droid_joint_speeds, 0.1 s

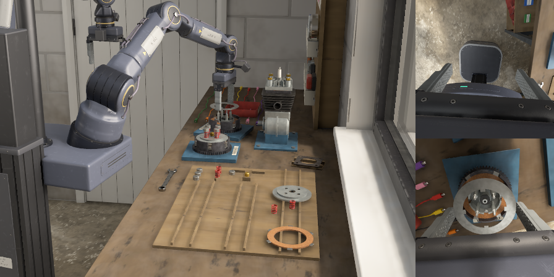R joints -3 59 -42 54 18 69 70, 614 -373 115, 0 0 -100, -100 9 0, 106. L joints -47 28 -6 93 -13 74 46, 377 -20 291, 0 0 -100, 0 -100 0, 110. Torso joints 532. Base. Camera -1390 -1011 668, 90 31 -31, 33 -94 0

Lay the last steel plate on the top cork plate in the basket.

[0.01, 0.01, 0.00, 0.01, 0.00, -0.03, 0.00, 0.12, 0.00, 0.00, 0.00, 0.00, 0.00, 0.00, 0.00, 0.00, 0.000, 0.000, 0.000, 0.00]
